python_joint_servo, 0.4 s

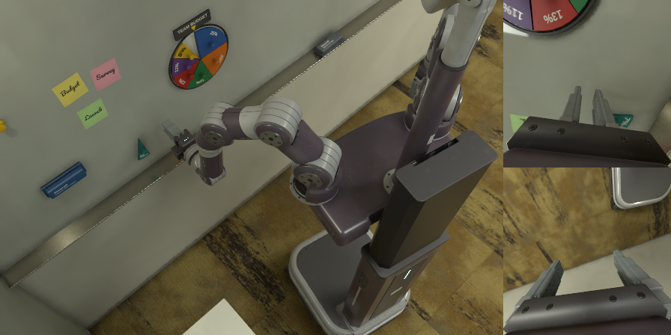R joints 49 41 39 88 0 12 -49, 296 -458 853, 0 0 -100, 0 100 0, 94. L joints 41 38 65 72 -29 -86 92, 512 433 1015, 98 20 1, 1 1 -100, 24. Torso joints 799. Base. Camera -430 583 2237, 47 -21 -86, -49 -87 -6
right.servo_j([0.854, 0.716, 0.684, 1.529, 0.003, 0.214, -0.857])
right.gripper.move(0.094)
left.servo_j([0.712, 0.661, 1.131, 1.249, -0.512, -1.496, 1.613])
left.gripper.move(0.024)
torso.move(0.799)
base.move(0.000, 0.000, 0.000)

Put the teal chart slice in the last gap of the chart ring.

right.servo_j([0.854, 0.717, 0.684, 1.528, 0.001, 0.214, -0.855])
left.servo_j([0.910, 1.130, 0.884, 0.963, -0.703, -1.451, 2.475])
